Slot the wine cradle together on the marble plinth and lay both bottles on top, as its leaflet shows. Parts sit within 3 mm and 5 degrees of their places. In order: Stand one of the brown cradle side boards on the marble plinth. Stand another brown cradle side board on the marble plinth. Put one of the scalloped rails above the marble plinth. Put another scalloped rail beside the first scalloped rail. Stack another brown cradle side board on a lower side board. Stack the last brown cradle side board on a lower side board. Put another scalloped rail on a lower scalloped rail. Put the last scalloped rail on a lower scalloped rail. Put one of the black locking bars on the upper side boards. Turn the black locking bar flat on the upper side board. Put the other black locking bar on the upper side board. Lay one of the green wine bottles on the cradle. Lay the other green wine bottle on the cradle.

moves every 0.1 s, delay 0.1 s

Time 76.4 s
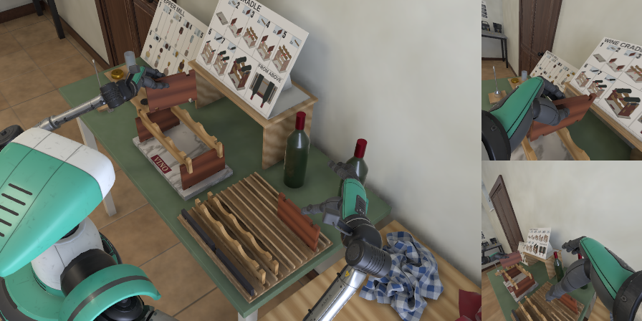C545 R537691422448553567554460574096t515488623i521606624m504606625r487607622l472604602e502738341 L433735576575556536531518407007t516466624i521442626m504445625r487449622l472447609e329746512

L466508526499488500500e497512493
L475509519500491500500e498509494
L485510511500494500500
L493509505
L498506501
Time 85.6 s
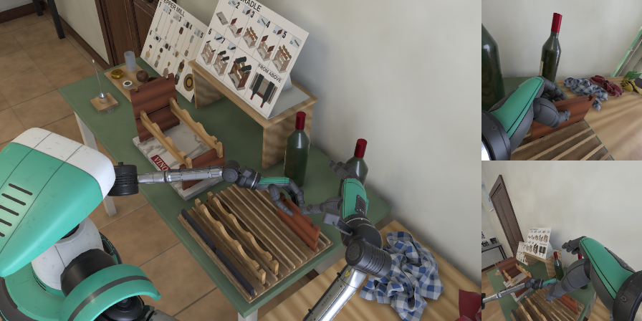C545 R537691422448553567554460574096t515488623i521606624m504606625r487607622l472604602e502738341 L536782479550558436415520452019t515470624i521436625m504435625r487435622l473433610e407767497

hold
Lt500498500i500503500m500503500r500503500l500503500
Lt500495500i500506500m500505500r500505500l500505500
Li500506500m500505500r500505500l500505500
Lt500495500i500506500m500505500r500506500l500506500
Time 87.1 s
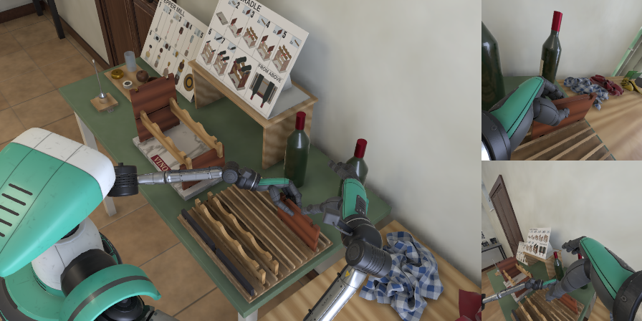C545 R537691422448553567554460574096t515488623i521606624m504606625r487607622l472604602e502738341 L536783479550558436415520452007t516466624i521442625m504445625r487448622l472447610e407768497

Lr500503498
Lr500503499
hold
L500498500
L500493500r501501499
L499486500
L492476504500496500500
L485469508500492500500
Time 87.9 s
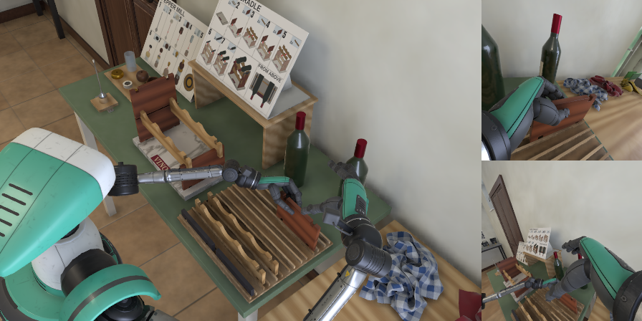C545 R537691422447553567554460574096t515488623i521606624m504606625r487607622l472604602e502738341 L536780478550558436415520452007t516466624i521442625m504446625r488449621l472447610e407767497

L475467513500487500500
L469468517500483500500
L465471519499481500500
L465474520499481500500
L466476519499481500500
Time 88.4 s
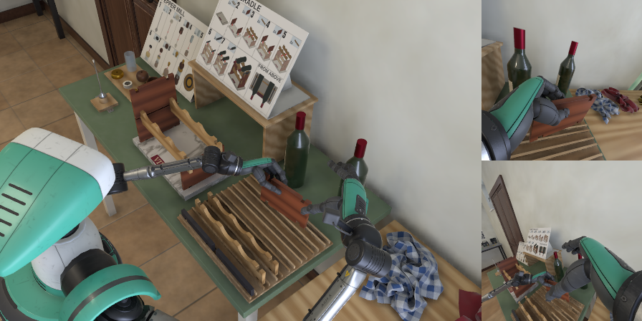C545 R537691422447553567554460574096t515488623i521606624m504606625r487607622l472604602e502738341 L524764487565558450429520432007t516466624i521442625m504446625r488449621l472447610e396771501

L466477519500480500500
L466479519500480500500
L466480519500481500500
L467481519499481500500
L467482518499480500500
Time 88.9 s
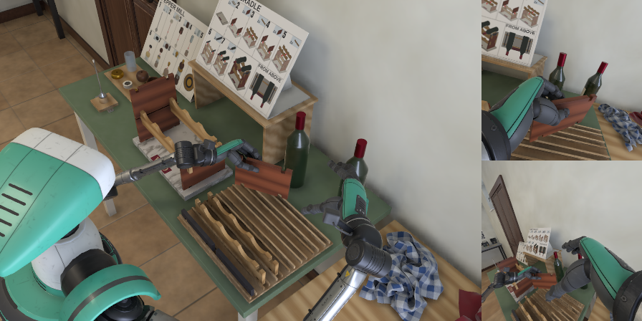C545 R537691422447553567554460574096t515488623i521606624m504606625r487607622l472604602e502738341 L507752498579557475458520411007t516466624i521442625m504446625r488449621l472447610e387777500

L467482518500480500500e496501501
L467483518500481500500
L467484519500481501500
L468486519499480501500
L468486519499480500500
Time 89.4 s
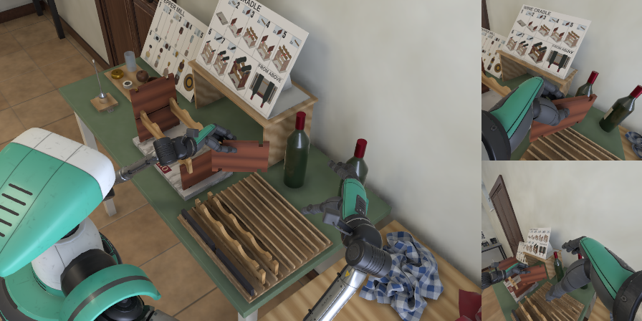C545 R537691422447553567554460574096t515488623i521606624m504606625r487607622l472604602e502738341 L489743509583556504492519402007t516466624i521442625m504446625r488449621l472447610e385778500

L468487519500480500500e503495505
L468488519500480501500t500484495i500510496r499500500e502494506
L468490519499481501500e503494505
L470493518499481500500e501495504
L471497517500482501500e499496504
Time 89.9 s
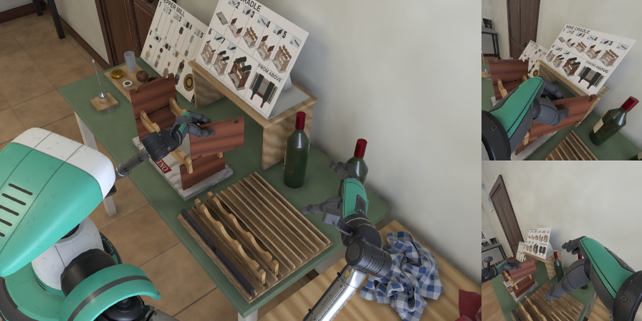C545 R537690422448553567554460574096t515488623i521606624m504606625r487607622l472604602e502738341 L472737521577556532526518405007t515466624i521443625m504446625r487448622l472447610e386776502

L476502515500485501500
L482508512499488501500e496506496
L490512507499493501500e497510491
L497512502e497511490
hold
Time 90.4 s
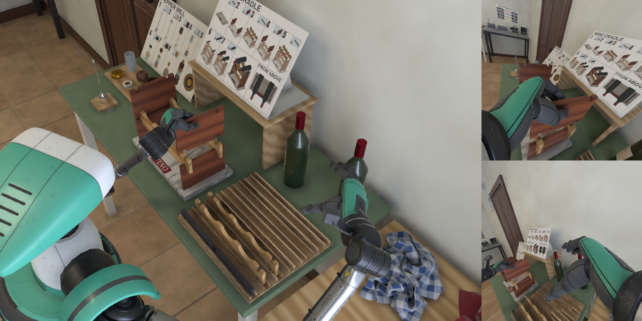C545 R537691422448553567554460574096t515488623i521606624m504606625r487607622l472604602e502738341 L461739529567556548548517414007t515467624i521443625m504446625r487448622l472447610e384777501

hold
hold
hold
hold
L499503502499498498500e500505495
L498507504498497497500e500509490
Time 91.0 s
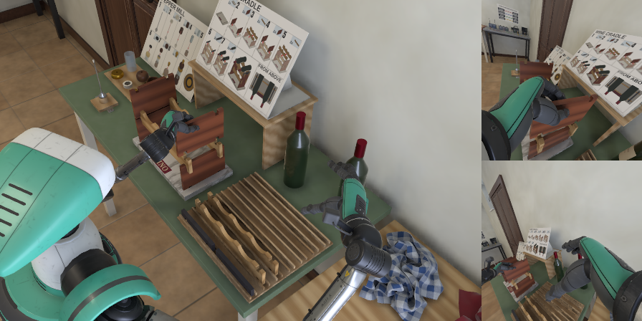C545 R537691422448553567554460574096t515488623i521606624m504606625r487607622l472604602e502738341 L461740529567557549548517414007t515467624i521443625m504446625r487448622l472447610e384778500

L499511503e498511488
L500512501e496510488
L499511500e496509488
L499508499e497508489
L500505499e500507490
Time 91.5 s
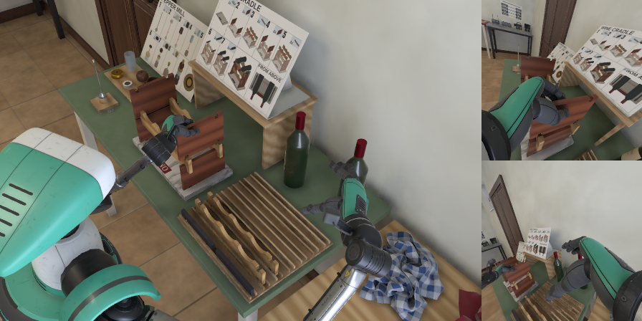C545 R537691422448553567554460574096t515488623i521606624m504606625r487607622l472604602e502738341 L461746530567556549551514415007t515467624i521443625m504446625r487448622l472447610e382783494

L500503500e501505491
L500503500
L499503500
L499503500
L499504500
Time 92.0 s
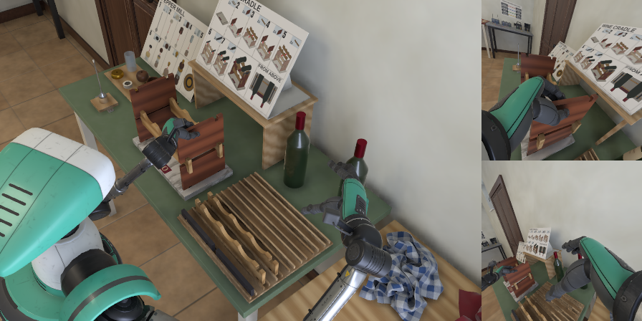C545 R537691422448553567554460574096t515488623i521606624m504606625r487607622l472604602e502738341 L461748530567556549551514415007t515467624i521443625m504446625r487448622l472447610e382786490

L500505500
L500505499
L500504499
L499504500
hold
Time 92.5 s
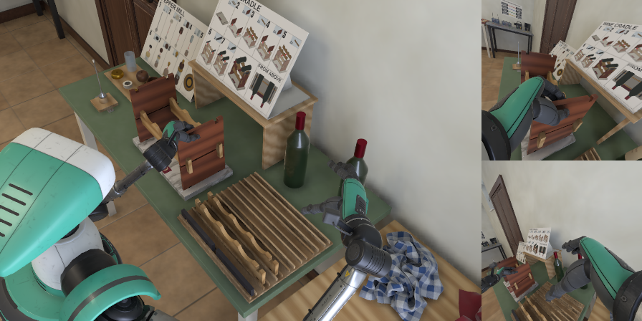C545 R537691422448553567554460574096t515488623i521606624m504606625r487607622l472604602e502738341 L461751530567556549551514415007t515467624i521443625m504446625r487448622l472447610e380787489

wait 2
Lt501488496i499507497m501503498
L500500500t500496499i500502499m500501499
L500499500t500501500i500499500m500499500r500499500l500499500
Lt500501500i500499500r500498500l500498500
L500498500t500502500i500498500m500498500r500497500l500497500
L500497500t500500499i500500499m500499500r500499500l500499500
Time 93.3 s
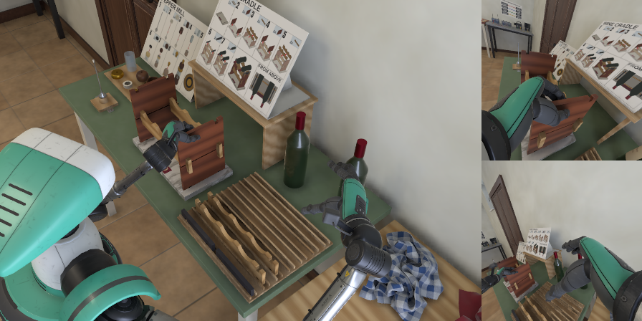C545 R537691422448553567554460574096t515488623i521606624m504606625r487607622l472604602e502738341 L461751530567556549551514415010t515468625i521441625m504444625r487447622l472447610e380787489

L500492500t500503500i500497500m500497500r500497500l500497500
L500485499t500506500i500492500m500490500r500489500l500490500
L500472499i500493501r501491499e524495497
L501462498500502500500t500502500r501491500e533491498
L504457493500506501500r500495500l500493500e533484505
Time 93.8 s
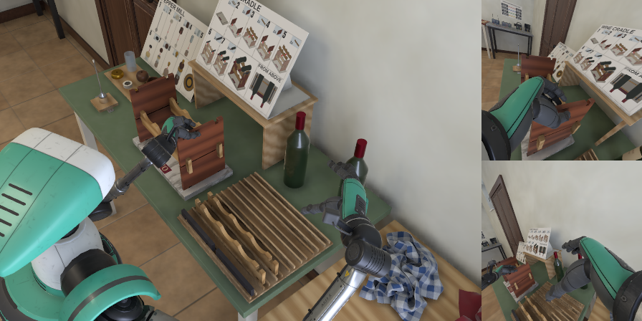C545 R537690422448553567554460574096t515488623i521606624m504606625r487607622l472604602e502738341 L461744530567556549551514415023t515474625i521435625m504436625r487438621l472437610e385785489

L507459489500510502500e529481510
L509469485500514503500e519484508
L510483482500517503500e508490508
L511495481500518503500e499497504
L512504481500519504500e496504499
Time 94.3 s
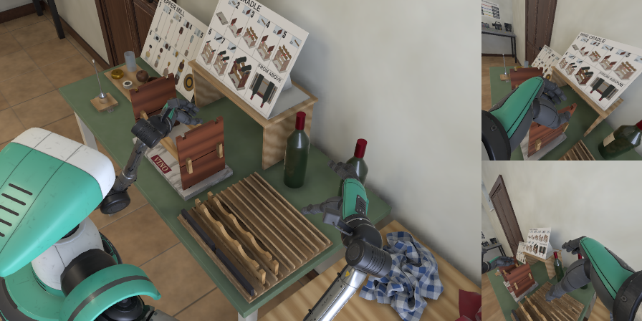C545 R537690422448553567554460574096t515488623i521606624m504606625r487607622l472604602e502738341 L465727523573559535533516407025t515473624i521434626m504433625r487433621l472430610e397778493

L513509480501519504500e493508494
L512514480501519503500e490511493
L512518480500519503500e487512492
L512521480500519504500e485512492
L513522480500519504500e484511492
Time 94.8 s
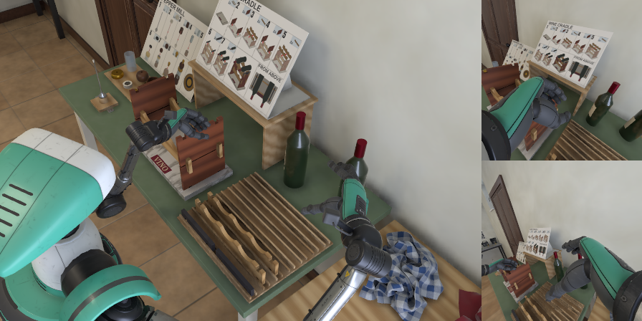C545 R537691422447553567554460574096t515488623i521606624m504606625r487607622l472604602e502738342 L471733511576564510498518402025t515473624i521434626m504433625r487433621l472430610e393782491

L513525481500519504500
L513527481500519504500
L513528481500518503500
L513529480500518503500
L514530480500519504500
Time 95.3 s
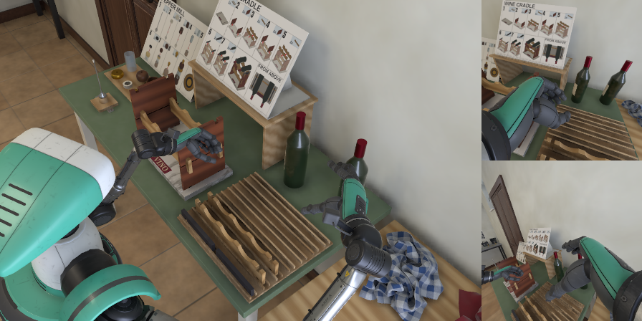C545 R537691422448553567554460574096t515488623i521606624m504606625r487607622l472604602e502738341 L478747500571569485464517408025t515473624i521434626m504433625r487433621l472430610e385787486

L514532481500519504500
L514533481500519504500
L514535480500519504500
L514535480500518503500
L514536481500518503500
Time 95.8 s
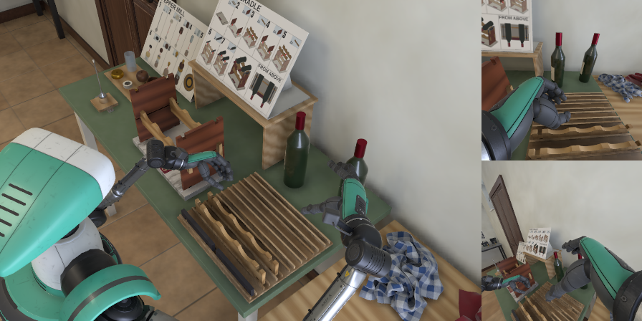C545 R537691422448553567554460574096t515488623i521606624m504606625r487607622l472604602e502738341 L485764488556574463434513426025t515473624i521434626m504433625r487433621l472430610e378790485

L513535482500517503500
L511531485500514503500
L508526488500511503500
L505518494
L502512498500502500500
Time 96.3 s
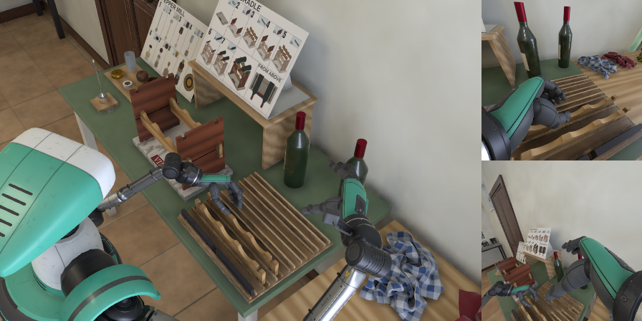C545 R537691422448553567554460574096t515488623i521606624m504606625r487607622l472604602e502738341 L491781479540577449415509448025t515473624i521434626m504433625r487433621l472430610e377790485

L500507499500501500500
hold
hold
hold
L500499500
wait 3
